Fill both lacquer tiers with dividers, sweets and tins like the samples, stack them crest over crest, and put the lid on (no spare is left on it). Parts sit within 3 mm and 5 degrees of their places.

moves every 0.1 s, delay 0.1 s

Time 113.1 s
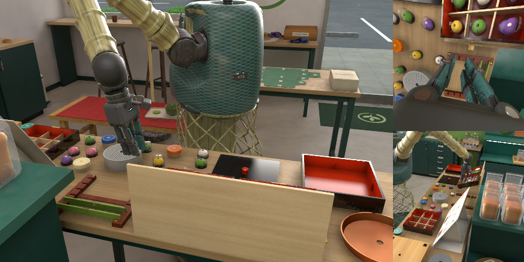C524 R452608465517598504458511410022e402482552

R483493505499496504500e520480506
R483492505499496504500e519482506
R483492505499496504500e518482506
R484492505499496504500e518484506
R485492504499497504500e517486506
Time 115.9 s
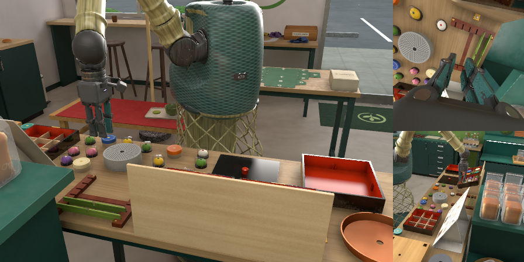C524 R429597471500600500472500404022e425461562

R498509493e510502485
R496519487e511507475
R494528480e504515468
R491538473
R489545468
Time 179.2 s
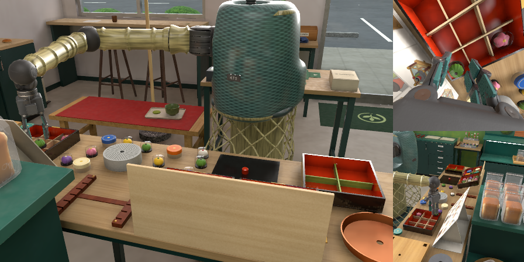C524 R351627530500600500588500547041e374563648

hold
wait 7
R500499501
hold
R501499501
hold
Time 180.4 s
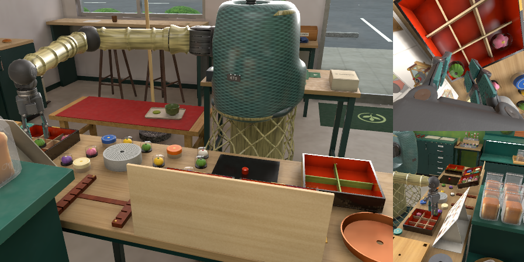C524 R350627531500600500588500547041e374563648

hold
R501504500
R501510499
R501517499
R501522499
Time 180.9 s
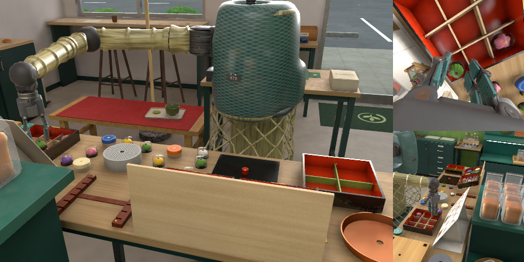C524 R351630530500600500588500547041e374564648

R501522500
R501518500
R501512500
R501507500e499505500
R501503500e501504501
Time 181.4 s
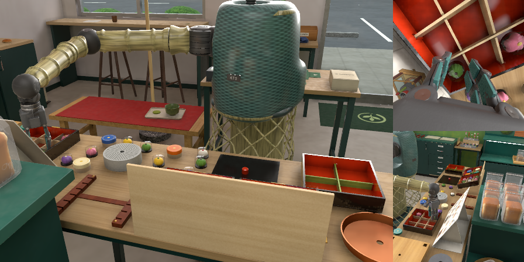C524 R351640530500600500588500547041e374567647

R501503500500500500510e500502500
R500503500500500500507e500501500
Re500501500
hold
R502497500
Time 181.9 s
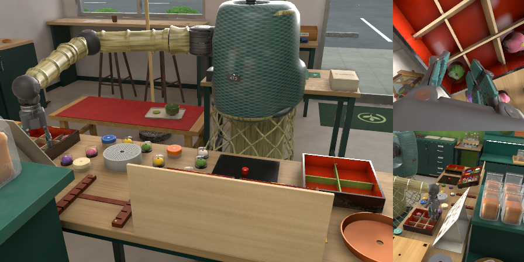C524 R351641530500600500588500547048e374567647

R502491500
R503484499
R510478496500498500500
R520476492500495500513e500495497
R534482486500491500500e500497491
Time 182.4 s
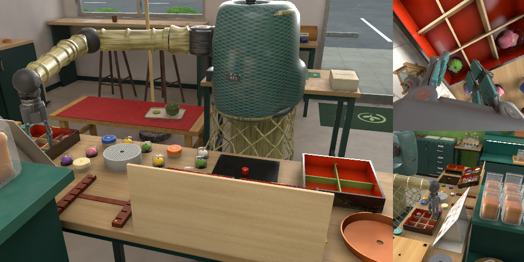C524 R353634529500600500587500549048e374565647

R545490481500489500500e500498485
R554496477500488500500e501498480
R559499476500488500500e501499477
R561500475500488500500e502501472
R561499474500488500500e503498468
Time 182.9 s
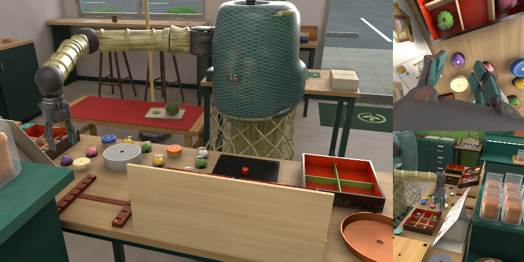C524 R380630518499600500575501566061e374564640

R562502475501488499500e504499467
R562500474500487499500e506497463
R562500474500487500500e507498462
R561500474500488500500e509500459
R561499474500488499500e511499457
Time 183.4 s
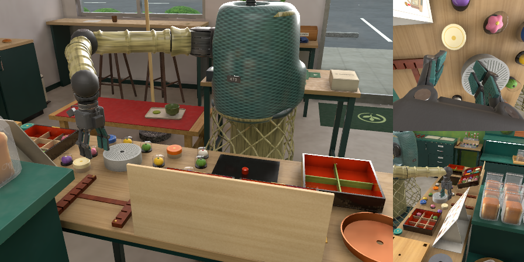C524 R413630504499600500558500582061e377563621

R561501475500488499500e513503456
R560500475500488499500e515502456
R559502476500488499500e517500456
R551504479499488500500e516501462
R541506483499490500500e515503468
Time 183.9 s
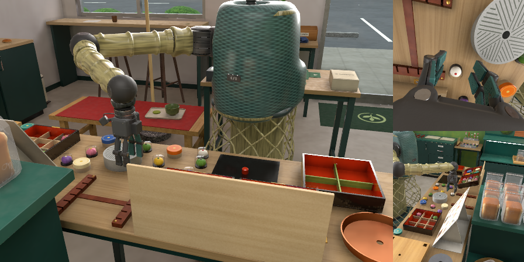C524 R445631491500600501538500593061e384563597

R528508489500493499500e509505478
R515508494500496499500e505506487
R506504497
hold
hold
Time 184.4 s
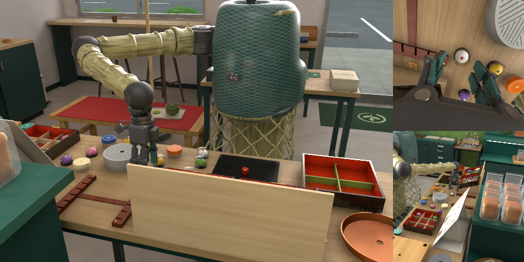C524 R455635487500600500529500596061e389565586

hold
hold
R501500500
hold
R500500500
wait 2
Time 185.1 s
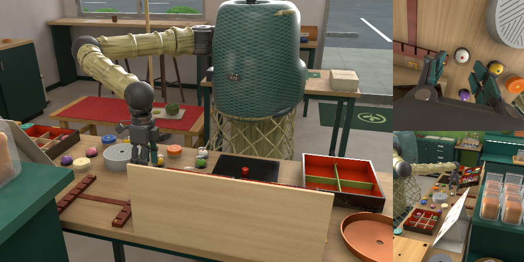C524 R455635487500600500529500596061e389565586

R498499502
R495499505
R495501506
R495505505
R497512503
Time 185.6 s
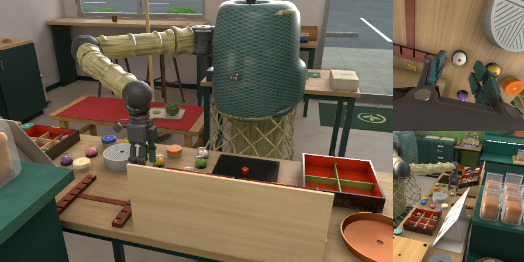C524 R454635488500600500529500596061e388564588

R499516501e499509500
R501513500e500508500
R501508500500499500476e500505500
Re500503500
R500501500
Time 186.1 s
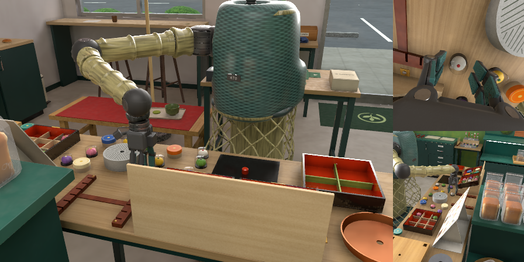C524 R453641489500600500528500596058e388568589

R500500500
R500499500
R501493500
R500485500500500500496
R496475502e497489506
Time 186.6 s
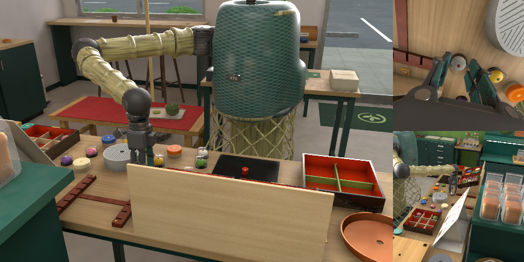C524 R453639489500600500528500596040e388567589

R491468505e496487509
R482471510e492486518
R472479515e488491527
R459487520e485497536
R451494526e484497543
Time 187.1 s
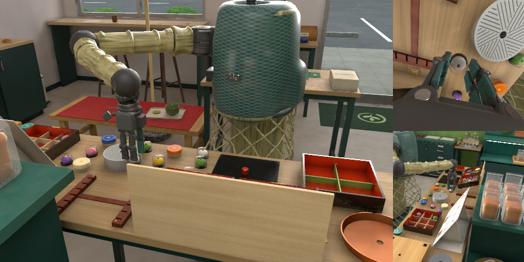C524 R443626494500600500528500596040e384561597

R447499529e485499546
R446498529e487502545
R446498528e489501544
R447498528e491501543
R446499529e493500542
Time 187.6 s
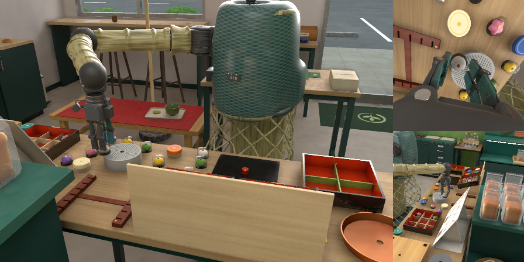C524 R414625509500600500528500596040e377561621

R445499529e495500540
R446498529e496503540
R447498529e497504538
R446498529e499499533
R446499529e500499531
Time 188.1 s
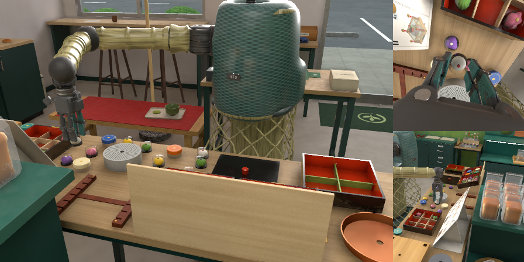C524 R384624525501600500528500596040e374562643

R446499528e501503530
R447497527e501500526
R448499527e501502521
R450499526e501502518
R458505523
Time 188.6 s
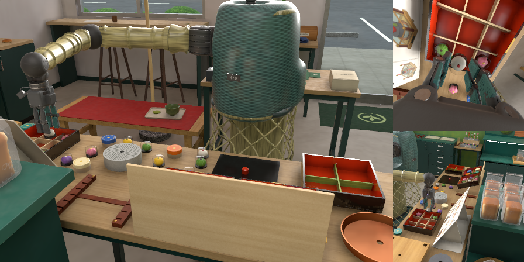C524 R355624540501600500528500596040e374562658

R466506518
R478506512
R489505506
R496503502
hold
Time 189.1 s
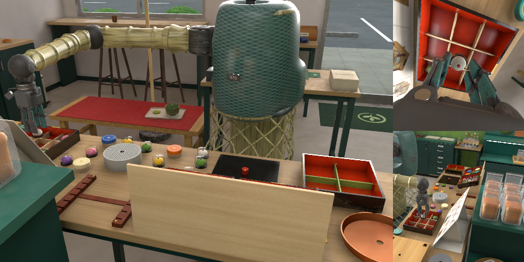C524 R342627548500600500528500596040e375564663

hold
R501499500
hold
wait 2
R501507500
R501516500
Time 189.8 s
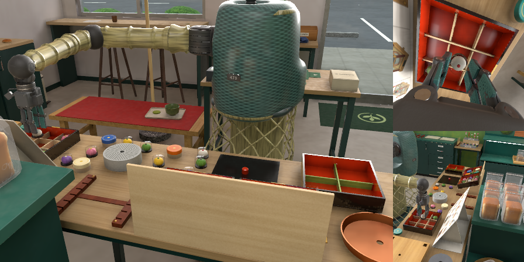C524 R341627548500600500528500596040e375564663

R501524499
R501526499
R501521500e499507499
R501512500e500506500
R501505500e500503499
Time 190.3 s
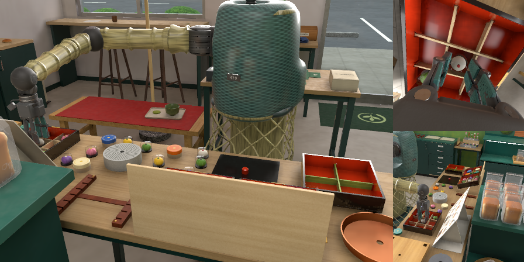C524 R341639548500600500528500596040e375566662

R501502499500500500510e501502500
R501501499500500500508
hold
R501499500
R502497500
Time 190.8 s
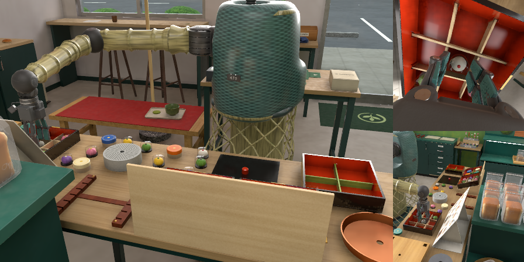C524 R341641547500600500528500596048e375567662

R502491500
R503484499
R510478496
R520477492500500500513
R534483487500499500500
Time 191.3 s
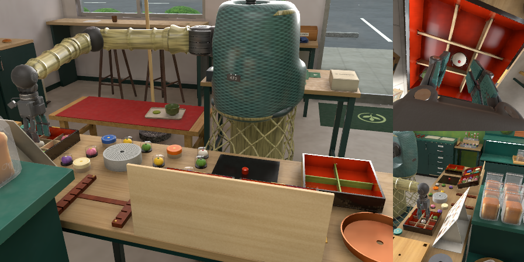C524 R343635547500600500528500596048e375566662

R545491483500498500500e499499492
R555497480500498500500e499500489
R559500478500498500500e498501484
R562501478501498500500e499500479
R563502477501498499500e499498474
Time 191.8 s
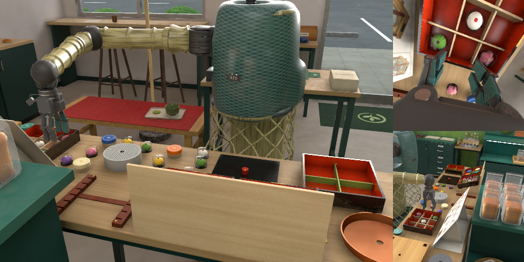C524 R371630537499600500525500597061e374564655

R563502477500498499500e499501473
R562500477500498499500e500499469
R562501476500498500500e501497464
R563502476500498500500
R563501476500498499500e503500461
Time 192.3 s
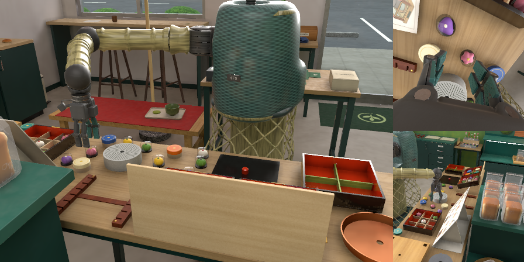C524 R401631525499600500522500598061e374564642

R562501477500498499500e505504457
R561502477500498499500e507501455
R562502476499497499500e510500452
R562502477e512502452
R562501477500498500500e514501450
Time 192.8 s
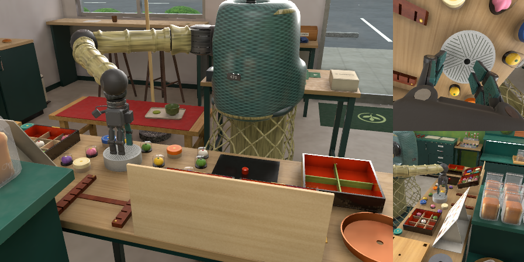C524 R434632513500600500518500598061e377564618

R561501477500498500500e519501446
R562502477500498500500e521500447
R562503477500498499500
R560500477499498499500e527501448
R556501480499498500500e527505453
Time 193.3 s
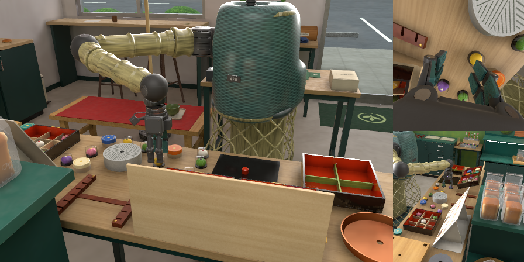C524 R467633500499600501515500599061e388563589

R548502483499498500500e524505461
R533502488
R519498492500499499500
R509500498
R503499499
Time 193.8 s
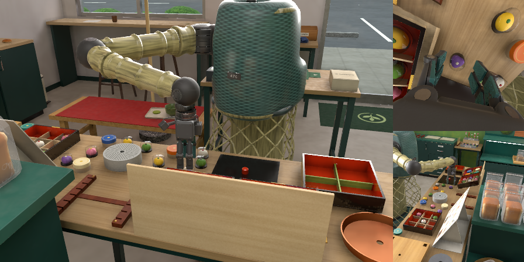C524 R489634492499600500512500599061e399564570

hold
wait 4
R500500500
hold
R499501499
hold
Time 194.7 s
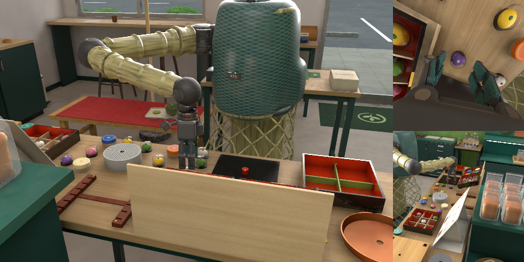C524 R490634492500600500512500599061e400564570

R500500500
hold
R501499500
R501500500
R501504500
R501508500
R501513500
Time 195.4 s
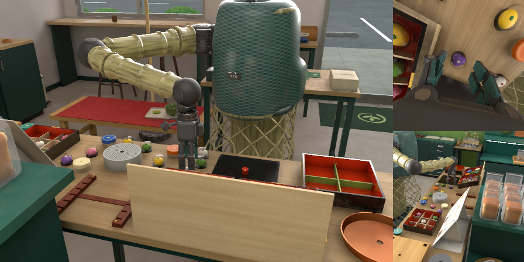C524 R490635492500600500512500599061e400565570

R501516501
R500513501
R500508500499500500476
Re500507501
R501501500500500500500
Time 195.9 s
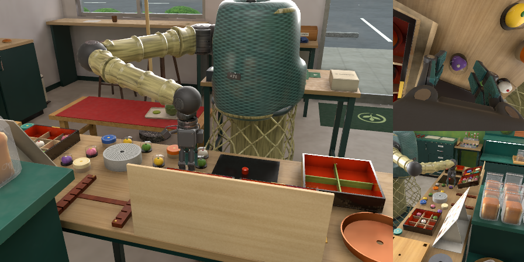C524 R490641492500600500512500599061e400567569

hold
R501500501
R500493500
R499485500500500500496
R496474502e496487504
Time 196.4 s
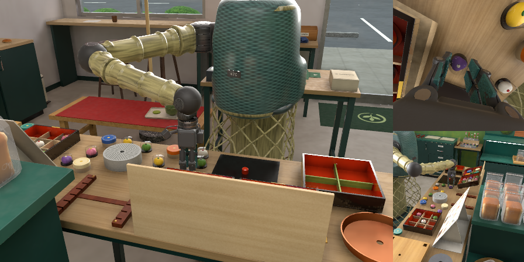C524 R490640492500600500512500599040e400568570

R491469504
R479471508500501500500e487486519
R468478512500502500500e481489529
R457488517e476495538
R448494519501502500500e474497545
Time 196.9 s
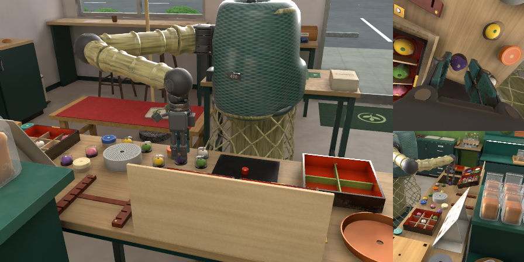C524 R482627495500600499513501599040e394561578

R443498521501502500500e474498550
R443500523501502500500e476502552
R442497522500502501500e480498550
R442499522500503501500e483500549
R441499523e485502550
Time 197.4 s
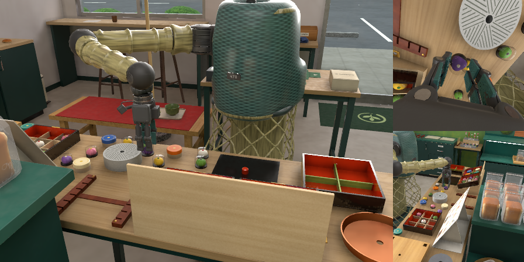C524 R452625507500600500516500599040e381560604

R442499523501502500500e487501550
R442499522500502500500e491500545
R443499522500502501500e493500543
R443498522500503501500e494501543
R443498522e496503540
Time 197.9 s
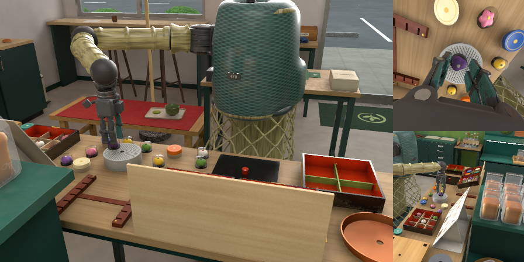C524 R420625519500600500520500598040e375561630

R442499521500502500500e498500536
R443499521501502501500e499500532
R443498522501502501500e500500530
R443498522500502501500e500502530
R443498521500502501500e502502526
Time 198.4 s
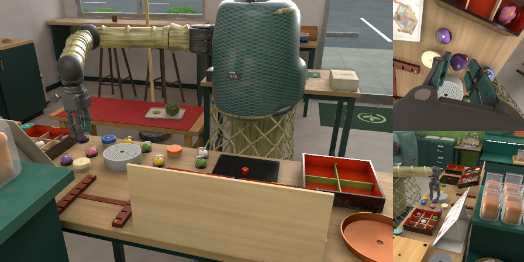C524 R389624531500600500524500597040e374561650

R445500521500502501500e501501520
R454504518500502501500
R464505514500502501500
R477508509
R488505504
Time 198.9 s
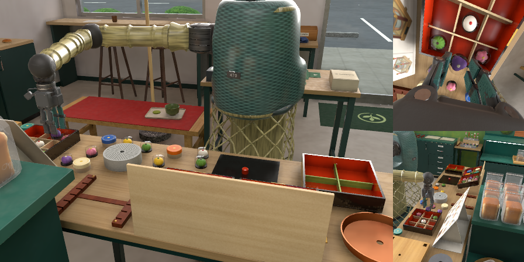C524 R362626541500600500528500596040e375562661

R495503502
R499500500
R501499499
hold
hold
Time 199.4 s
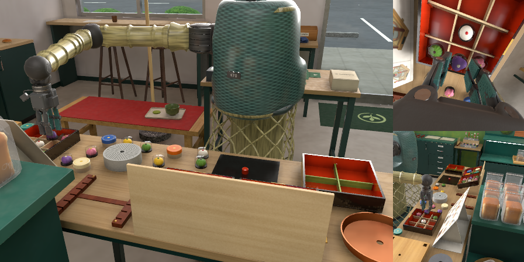C524 R358627543500600500528500596040e375562661

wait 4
R501499500
hold
hold
R501503500
R501509500
R501516500
R501521500e500507499
